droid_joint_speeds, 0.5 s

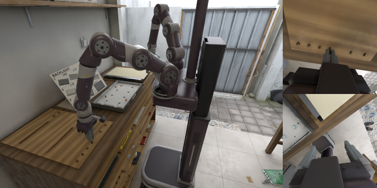R joints 41 24 10 130 1 16 -17, 280 -378 152, 0 1 -100, -42 -91 0, 94. L joints 34 56 -2 105 0 20 -34, 400 414 51, 0 0 -100, 0 -100 0, 7. Torso joints 765. Base. Camera -40 866 637, 28 -82 -50, -95 -31 -1

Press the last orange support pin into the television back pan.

[0.00, 0.00, 0.00, 0.00, 0.00, 0.00, 0.01, 0.00, -0.45, -0.35, 0.11, 0.39, 0.01, -0.16, 0.44, 1.00, 0.000, 0.000, 0.000, 0.000]
